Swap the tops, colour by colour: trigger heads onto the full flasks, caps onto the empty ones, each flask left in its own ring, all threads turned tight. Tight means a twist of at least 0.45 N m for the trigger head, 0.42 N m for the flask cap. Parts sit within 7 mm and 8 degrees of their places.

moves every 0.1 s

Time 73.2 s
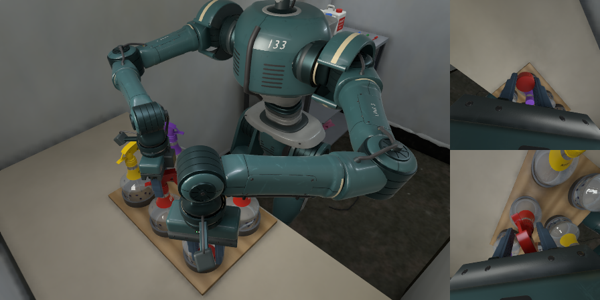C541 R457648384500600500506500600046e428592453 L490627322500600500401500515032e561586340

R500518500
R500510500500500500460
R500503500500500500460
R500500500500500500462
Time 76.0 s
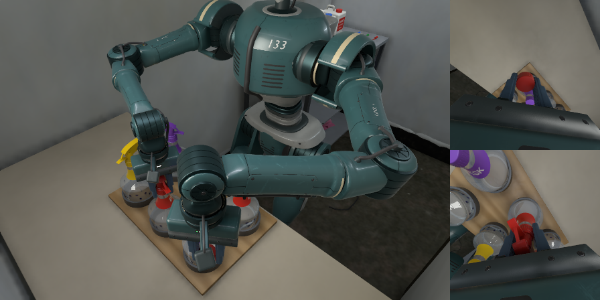C541 R457652383501600499407501463031e428591453 L491627322500600500401499515032e561586340

R500505501501443501500
R499505501501442501500
R499505500501442501500
R499505500501443501500
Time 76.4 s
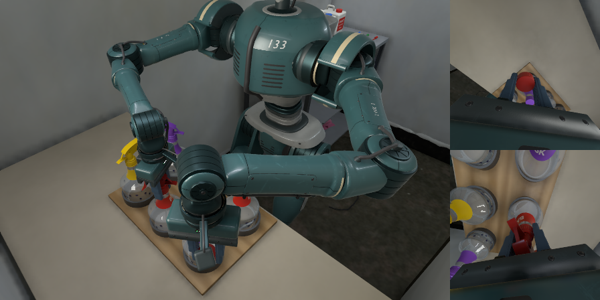C541 R457652384502600500466501406031e428590453 L490626322499600500401499515032e561586340

R499505500500442501500
R499505500500442501500
R500505500500443501500
R500504499499443501500
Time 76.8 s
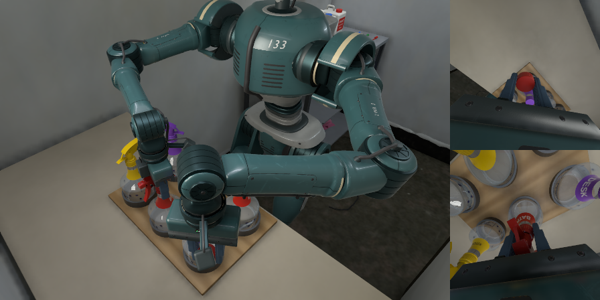C541 R457651384501600501557501418031e428589452 L490627322500600500401500515032e561586340

R500505499499442500500
R500505499499442500500
R500505499499442500500
R500504499500446499500
